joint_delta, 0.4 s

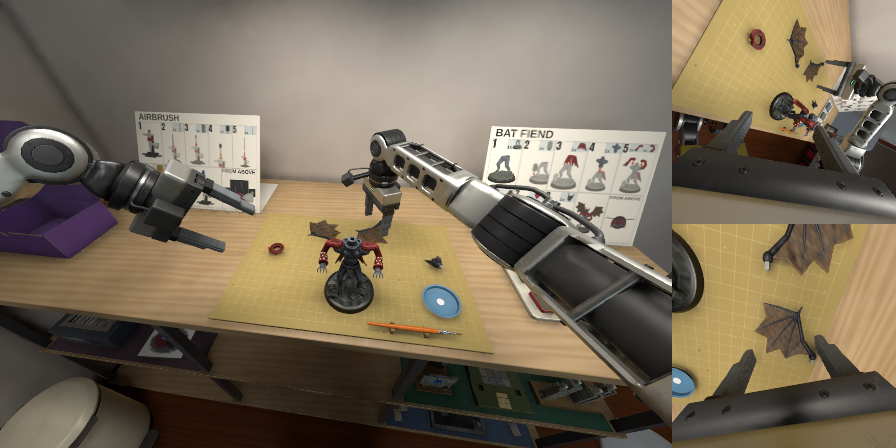R joints 75 6 -62 41 61 -95 -79, 599 -109 64, 0 1 -100, 95 32 0, 82. L joints 79 74 -73 118 112 -58 -122, 419 181 198, 23 -66 -71, 24 -67 70, 85. Torso joints 391. Base. Head 0 40. Camera 125 0 453, 76 0 -64, 0 -100 0

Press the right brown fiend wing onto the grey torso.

R494500500496498508497500 L501498500499499498502500 B500500500
